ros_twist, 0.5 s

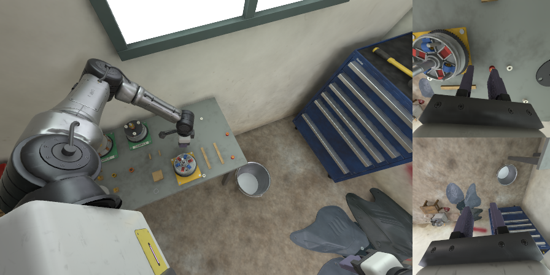R 400 -230 429, 0 0 -100, 16 99 1, 35. L 304 404 87, -21 0 -98, 49 87 -11, 30. Base. Head 54 65. Camera 195 49 899, 25 34 -91, 81 -58 0

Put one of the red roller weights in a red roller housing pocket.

right_twist: {linear: {x: 0.000, y: 0.000, z: 0.000}, angular: {x: 0.00, y: 0.00, z: 0.00}}
right_gripper: {position: 0.035}
left_twist: {linear: {x: 0.017, y: 0.055, z: -0.066}, angular: {x: -0.17, y: -0.53, z: -0.39}}
left_gripper: {position: 0.030}
cmd_vel: {linear: {x: 0.000, y: 0.000}, angular: {z: 0.000}}
head: {pan: 0.00, tilt: 0.00}
